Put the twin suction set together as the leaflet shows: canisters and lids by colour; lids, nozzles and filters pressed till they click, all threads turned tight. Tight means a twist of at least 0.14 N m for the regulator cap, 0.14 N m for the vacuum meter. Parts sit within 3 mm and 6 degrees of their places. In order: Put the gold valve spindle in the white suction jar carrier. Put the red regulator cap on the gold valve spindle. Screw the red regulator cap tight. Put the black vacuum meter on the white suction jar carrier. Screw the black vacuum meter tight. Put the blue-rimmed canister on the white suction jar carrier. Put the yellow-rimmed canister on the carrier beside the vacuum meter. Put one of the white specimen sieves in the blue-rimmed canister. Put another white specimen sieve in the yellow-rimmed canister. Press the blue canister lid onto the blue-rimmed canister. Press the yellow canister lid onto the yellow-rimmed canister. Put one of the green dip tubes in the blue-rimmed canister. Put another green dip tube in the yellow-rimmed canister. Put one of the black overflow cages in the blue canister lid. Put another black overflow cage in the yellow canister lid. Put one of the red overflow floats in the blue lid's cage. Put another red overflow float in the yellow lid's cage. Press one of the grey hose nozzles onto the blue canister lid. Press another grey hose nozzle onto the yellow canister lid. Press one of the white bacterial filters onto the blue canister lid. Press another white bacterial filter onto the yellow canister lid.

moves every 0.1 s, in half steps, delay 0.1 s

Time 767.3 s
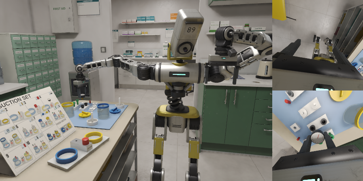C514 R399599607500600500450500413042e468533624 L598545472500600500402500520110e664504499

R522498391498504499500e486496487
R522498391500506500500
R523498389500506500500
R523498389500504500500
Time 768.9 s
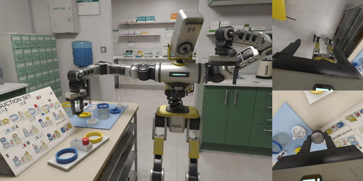C514 R419597511501600500438500422042e442545582 L598545472500600500402500520110e664504499

R522496391500506500500
R522498391499506502500
R522498391499504502500e508526393
R522500391499504502500e516512395
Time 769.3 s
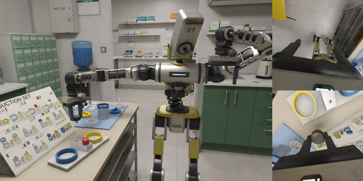C514 R423597490500600500435501424042e442553559 L598545472500600500402500520110e664504499

R523504394499504502500e524510392
R522514402499504502500
R514530432
R506536463498502499500
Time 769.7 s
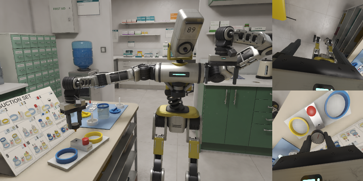C514 R428601470500600501433500426042e447555539 L598546472500600500402500520110e664504499

R501526487498502499500
R499510497
hold
hold
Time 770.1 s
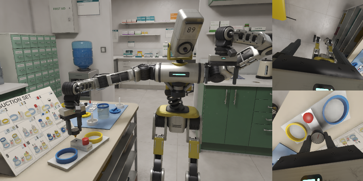C514 R428603469500600500433500426042e448556537 L598545472500600500402500520110e664504499

R502512501
R504524502
R504526502
R500518500
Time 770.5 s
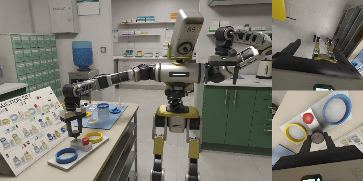C514 R428607469500600500433500426042e448558538 L598545472500600500402500520110e664504499

R500512500
R500510500
R500512500
R500512500500508500500
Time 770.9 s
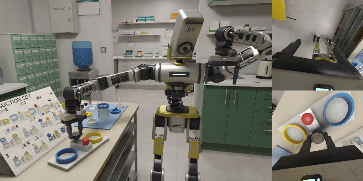C514 R429609469500600500433500426042e448559538 L598545472500600500402500520110e664504499

R499510502500544500500
R499510502500584500500
R499510502500604500500
R499510502500608500500
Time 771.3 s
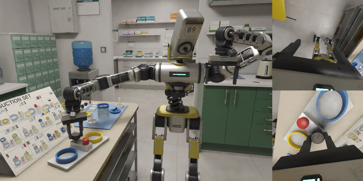C514 R429609469500600500403500477042e449559538 L599545472500600500402500520110e664504499

R499510502500608500500
R499510502502610501500
R499510502502610501500
R497510501500610500500
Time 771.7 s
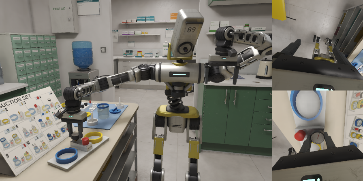C514 R429609469500600500416500554042e449560538 L599545472500600500402500520110e664504499

R497508501500610500500
R497508501500610500500
R497508501500610500500
R497508501500610500500
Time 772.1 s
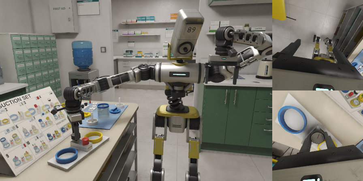C514 R429610469500600500470500595042e449561538 L599545472500600500402500520110e664504499

R497508501500610500500
R497508501500608500500
R497508501500608500500
R497508501500610500500
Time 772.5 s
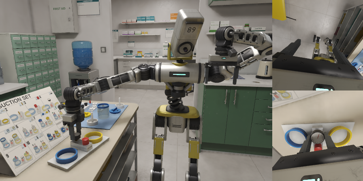C514 R429610469500600500546500589042e449562537 L599545472500600500402500520110e664504499

R497508501500610500500
R499508502500610500500
R499508502500610500500
R499508502500602500500
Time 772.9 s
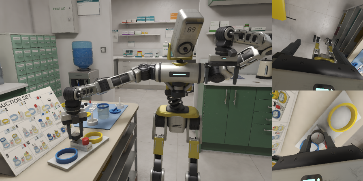C514 R429610469500600500598500520042e450563537 L598545472500600500402500520110e664504499

R499508502500566500500
R499508502500526500500
hold
hold
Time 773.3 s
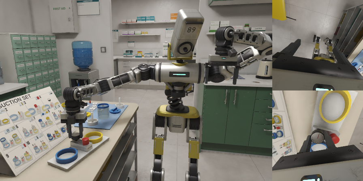C514 R429610469500600500600500500042e450564537 L598545472500600500402500520110e664504499

R500500500
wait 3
R500500500500500500514
hold
hold
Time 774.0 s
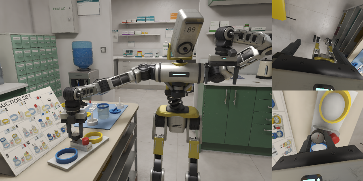C514 R429610469500600500600500500056e450564537 L598545472500600500402500520110e664504499

hold
hold
R498502499500492500500
R497502501500480500500
R500502500500448500500
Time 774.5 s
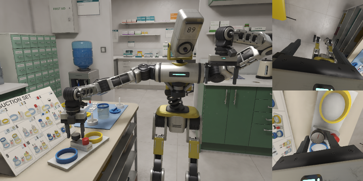C514 R428610469500600500600500504056e450563537 L598545472500600500402500520110e664504499

R500500500500414500500
R500500500500394500500
R500500500500388500500
R500500500500388500500
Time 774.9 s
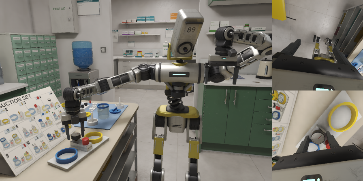C514 R428610469500600500571500570056e450562537 L598545472500600500402500520110e664504499

R500500500500388500500
R500500500500388500500
R500500500500388500500
R500500500500388500500
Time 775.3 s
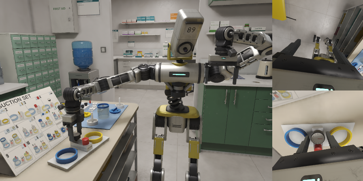C514 R429610469500600500507500600056e449561537 L598545472500600500402500520110e664504499

R500500500500388500500
R500500500500388500500
R500500500500388500500
R500500500500388500500
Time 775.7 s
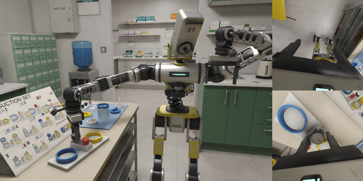C514 R429610469500600500424500565056e449560538 L598545472500600500402500520110e664504499

R500500500500388500500
R500500500500388500500
R500500500500388500500
R500500500500388500500
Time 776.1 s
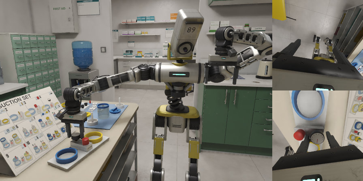C514 R428610469500600500401500489056e449559538 L598545472500600500402500520110e664504499

R500500500500388500500
R500500500500388500500
R500500500500388500500
R500500500500388500500
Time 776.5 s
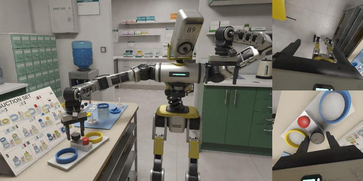C514 R429610469500600500441500419056e448558538 L598545472500600500402500520110e664504499

R500500500500388500500
R498500499500388500500
R498500499502388501500
R500500500502388501500
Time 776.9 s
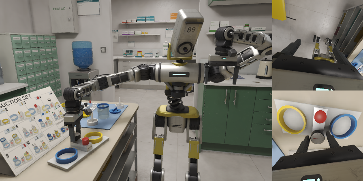C514 R428610469500600500509500400056e448558538 L598545472500600500402500520110e664504499

R502500501500388500500
R500500500500388500500
R500500500500390500500
R500500500500424500500
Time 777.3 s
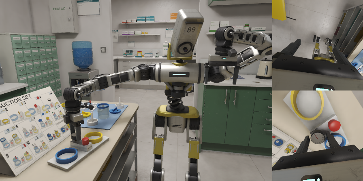C514 R428610469500600500579500439056e448557538 L598545472500600500402500520110e664504499

hold
R500500500500494500500
R500500500500500500460
R500500500500500500460
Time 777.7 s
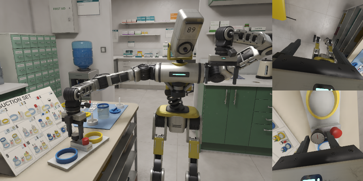C514 R428610469500600500591500459056e448557538 L598545472500600500402500520110e664504499

R500500500500500500460
R498500499500500500490
R498500499500504500490
R498500499500536500490
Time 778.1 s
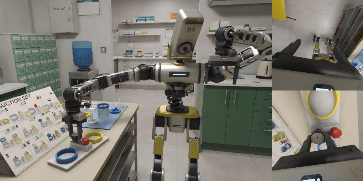C514 R429610469500600500590500456042e448557538 L598545472500600500402500520110e664504499

R498500499500578500500
R498500499500602500500
R500500500500606500500
R500500500500606500500
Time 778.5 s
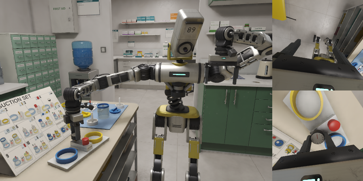C514 R429610469500600500539500408042e448557538 L598545472500600500402500520110e664504499

R500500500500608500500
R498500499500608500500
R498500499500606500500
R498498499500606500500
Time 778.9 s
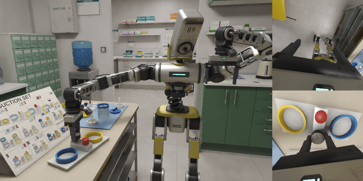C514 R429610469500600500471500404042e448558538 L598545472500600500402500520110e664504499

R498498499500606500500
R498498499500606500500
R498498499500606500500
R498498499500606500500
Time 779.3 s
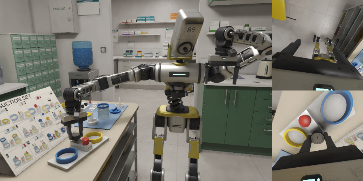C514 R429610469500600500408500461042e449559538 L598545472500600500402500520110e664504499

R498498499500606500500
R498498499500608500500
R498498499500608500500
R498498499499606502500
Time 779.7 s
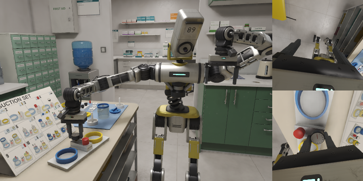C514 R429610469500600500407500537042e449560538 L598545472500600500402500520110e664504499

R498498499499606502500
R498498499500606500500
R498498499499606502500
R498498499499606502500
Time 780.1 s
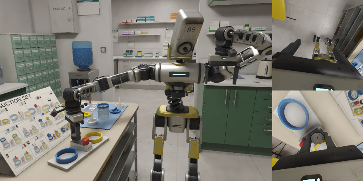C514 R429610469500600500451500587042e449561538 L598545472500600500402500520110e664504499

R498498499500606500500
R498498499499606502500
R498498499499608502500
R498498499500608500500
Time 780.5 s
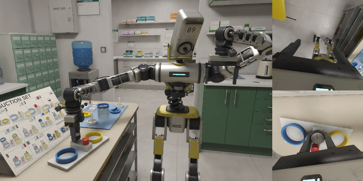C514 R429610469500600500537500593042e449562537 L598545472500600500402500520110e664504499

R498498499500606500500
R498498499499606502500
R498498499500606500500
R498496499500606500500
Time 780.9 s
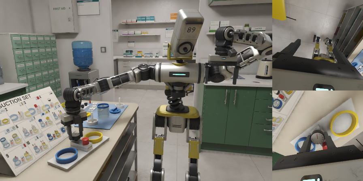C514 R429610469500600500587500549042e450563537 L598545472500600500402500520110e664504499

R498496499500604500500
R498496499500572500500
hold
R498496499500506500500
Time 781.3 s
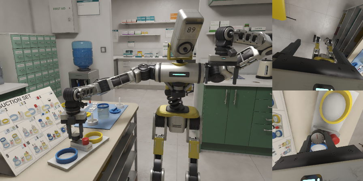C514 R429610469500600500600500500042e450564537 L598545472500600500402500520110e664504499

hold
hold
R498496499500498500513
hold
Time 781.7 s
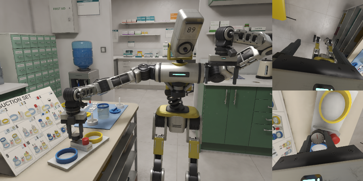C514 R428610468500600500600500499054e450564537 L598545472500600500402500520110e664504499

hold
hold
R502502501502496501500
R502502501500464500500
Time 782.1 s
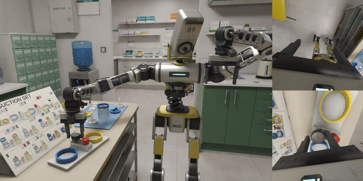C514 R428610469500600500600500503055e450563537 L598545472500600500402500520110e664504499

R500500500500424500500
R499500502500400500500
R500500500500394500500
R501500498500394500500
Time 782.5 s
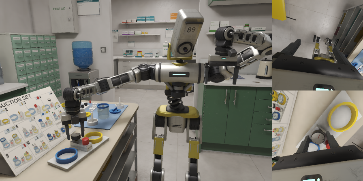C514 R428610469500600500573500568055e450562537 L598545472500600500402500520110e664504499

R500500500500394500500
R499500502500394500500
R500500500500394500500
R500500500500394500500
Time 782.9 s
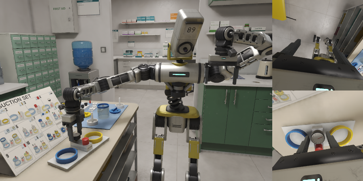C514 R428610469500600500513500599055e449561537 L598545472500600500402500520110e664504499

R500500500500394500500
R500498500500394500500
R500498500500394500500
R500500500500394500500
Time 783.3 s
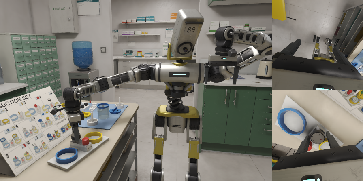C514 R428610469500600500440500580055e449560537 L598545472500600500402500520110e664504499

R500500500500394500500
R500500500500394500500
R500500500500394500500
R500500500500394500500
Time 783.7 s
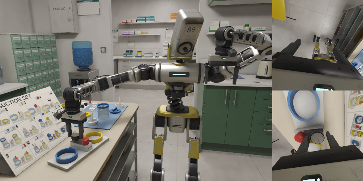C514 R428610469500600500400500505055e449559538 L598545472500600500402500520110e664504499

R500500500500394500500
R500500500500394500500
R500500500500394500500
R500500500500394500500
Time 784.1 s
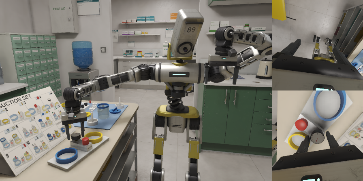C514 R428610469499600500426500433055e448559538 L598545472500600500402500520110e664504499

R500500500500394500500
R500500500501394498500
R500500500501394498500
R500500500500394500500
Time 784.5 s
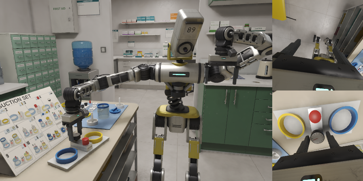C514 R429610469500600500494500400055e448558538 L598545472500600500402500520110e664504499

R500500500500394500500
R500500500500394500500
R500500500500394500500
R500500500500394500500
